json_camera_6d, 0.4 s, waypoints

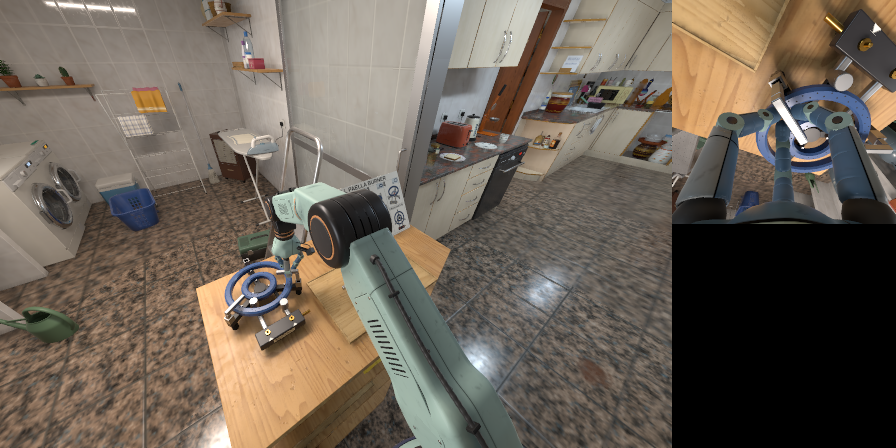R -161 159 781, -1 83 56, -81 32 -50, 11, tips 0 -12 145, 15 9 147, -10 4 145. Base. Camera 713, 0 -81 -59
{"arm": {"position": [-0.161, 0.159, 0.781], "rotation": [0.591, 0.458, -0.665, -0.807, 0.321, -0.496], "gripper": 0.011, "thumb": [0.000, -0.012, 0.145], "index": [0.015, 0.009, 0.147], "middle": [-0.010, 0.004, 0.145]}, "base": [0.000, 0.000, 0.000]}

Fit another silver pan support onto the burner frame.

{"arm": {"position": [-0.161, 0.166, 0.787], "rotation": [0.592, 0.454, -0.666, -0.806, 0.321, -0.498], "gripper": 0.000, "thumb": [0.000, -0.009, 0.144], "index": [0.007, 0.004, 0.143], "middle": [-0.005, 0.003, 0.143]}, "base": [0.000, 0.000, 0.000]}
